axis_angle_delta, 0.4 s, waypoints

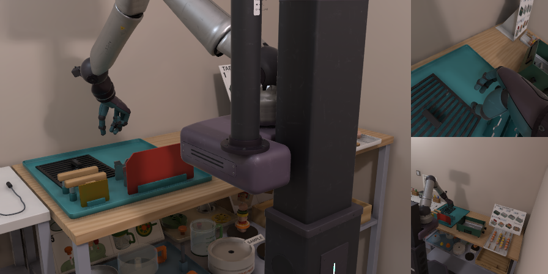R 642 117 135, 21 16 -96, 33 -94 -9, 27, tips 15 26 124, 24 67 126, 6 68 125, -10 40 66, -21 39 59. Base. Camera -650 665 520, 78 -56 -29, -59 -81 -1

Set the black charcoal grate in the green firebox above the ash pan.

position: 4.1 8.7 -4.1; rotation: -0.06 0.17 -0.98 13.3; gripper: 2.6; thumb: 0.0 0.0 0.0; middle: 0.0 0.0 0.0; ring: 0.0 0.0 0.0; little: 0.1 0.0 0.0
